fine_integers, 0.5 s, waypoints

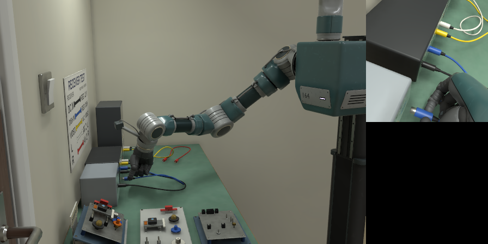R 643 -243 38, 40 18 -90, -26 -92 -30, 1, tips 18 34 106, 19 55 108, 7 46 62, -10 43 56, -22 42 50. Base. Camera 874 922 495, -34 -92 -21, -94 35 -1
64254,-24274,3804,-28042,4708,-5432,98,1829,3442,10632,1857,5511,10838,672,4569,6176,-982,4313,5566,-2177,4194,5048,0,0,0

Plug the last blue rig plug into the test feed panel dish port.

64906,-24337,3536,-28182,5177,-4206,50,1991,4736,9919,2173,4225,10015,674,4567,6187,-996,4310,5558,-2184,4188,5019,-10,-2,1
